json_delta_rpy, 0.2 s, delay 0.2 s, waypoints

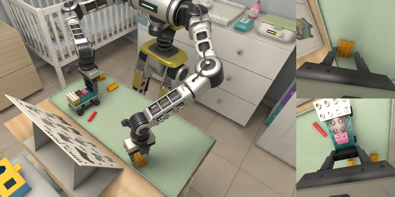R 438 -52 100, 1 0 -100, 3 -100 0, 63. L 498 361 39, 0 0 -100, -96 27 0, 56. Base. Camera 789 657 787, -52 -48 -71, -71 71 4

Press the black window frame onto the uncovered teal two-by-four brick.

{"right": {"position": {"x": -0.9, "y": -0.1, "z": -0.9}, "rotation": {"roll": -0.2, "pitch": 0.4, "yaw": 0.0}, "grip": 0.48}, "left": {"position": {"x": 0.7, "y": 0.1, "z": 0.0}, "rotation": {"roll": 0.0, "pitch": 0.1, "yaw": 0.0}}, "base": {"forward": 0.0, "left": 0.1, "turn_left": 0.0}}
